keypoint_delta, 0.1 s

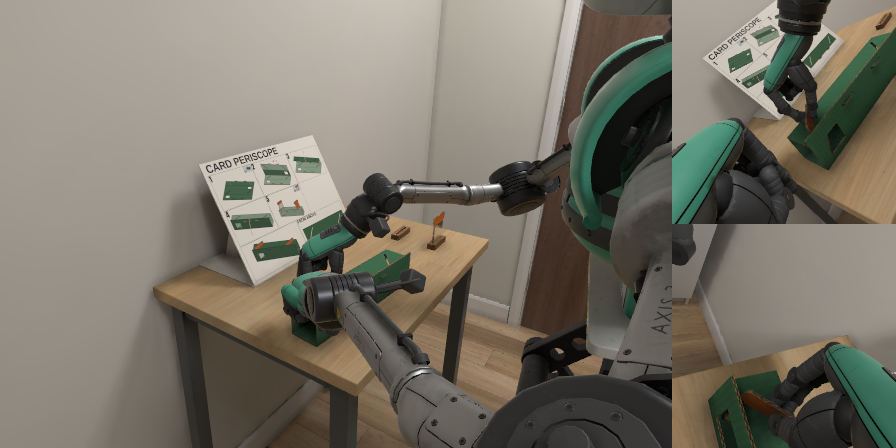R -26 446 749, -5 100 -2, -100 -5 -7, 0, tips 15 39 124, 23 53 126, 6 53 125, -9 40 59, -20 37 55. L -19 413 590, -4 95 32, 32 31 -89, 0, tips 22 -46 81, 17 -49 125, 6 -43 74, -10 -40 66, -20 -32 66. Base. Camera 530, 0 38 93, 100 -1 0

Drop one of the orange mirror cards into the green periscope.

R500503500499500500499500500t502516494i499492496m499492496r500500499l500501500 L500500500t500500500i501500500m500500501r500500500l500500500 B500500500
